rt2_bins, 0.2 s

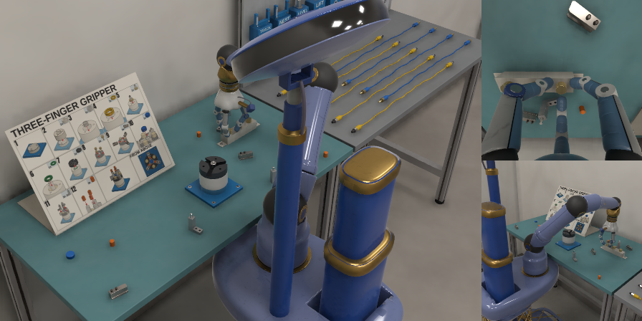R 463 -211 46, 0 1 -100, 50 87 0, 31, tips 0 -24 147, 20 12 147, -21 12 146. Base. Camera -679 967 1170, 54 -58 -61, -73 -68 1

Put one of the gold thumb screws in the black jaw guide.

0 128 128 128 128 128 128 204 128 131 128 126 127 128 129 127 128 128 128 128
